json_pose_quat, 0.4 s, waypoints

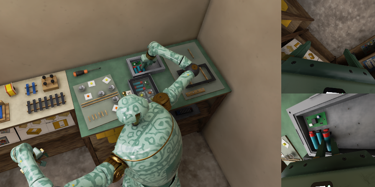R 460 -491 836, 23 22 -95, -55 -78 -31, 17. L 525 439 880, 0 -1 -100, -1 100 -1, 110. Base. Camera -64 423 2138, 27 -46 -85, -82 -57 5
{"right": {"position": [0.460, -0.491, 0.836], "rotation": [0.142, -0.939, 0.302, -0.078], "gripper": 0.017}, "left": {"position": [0.525, 0.439, 0.880], "rotation": [0.003, 0.004, -1.000, 0.005], "gripper": 0.110}, "base": [0.000, 0.000, 0.000]}

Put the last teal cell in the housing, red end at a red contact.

{"right": {"position": [0.462, -0.491, 0.823], "rotation": [0.149, -0.939, 0.307, -0.047], "gripper": 0.009}, "left": {"position": [0.525, 0.440, 0.880]}}
